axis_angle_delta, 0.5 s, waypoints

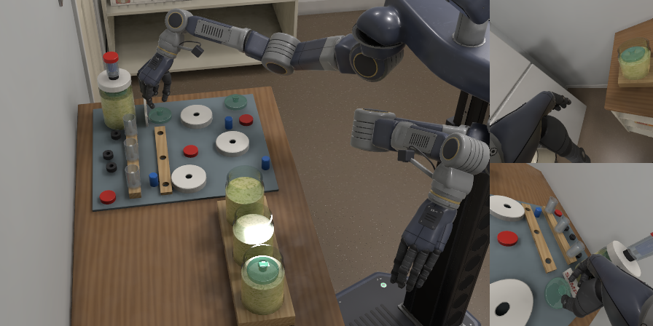R 452 -678 927, 0 0 -100, 98 22 0, 16, tips 15 25 124, 15 69 125, 7 43 74, -10 40 66, -21 39 60. L 355 237 1084, 0 0 -100, -94 -34 0, 96, tips 15 12 123, 21 -106 124, 4 -106 125, -13 -107 122, -28 -104 102. Base. Camera 1108 816 2158, -40 -62 -67, -84 54 0

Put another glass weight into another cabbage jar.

right position: 0.0 0.1 -2.9; gripper: 1.7; thumb: 0.0 -0.1 0.0; index: 0.0 0.0 0.0; middle: 0.0 0.0 0.0; ring: 0.0 0.0 0.0; little: -0.1 0.0 0.0
left position: 0.0 0.0 0.0
base: 0.0 0.0 0.0
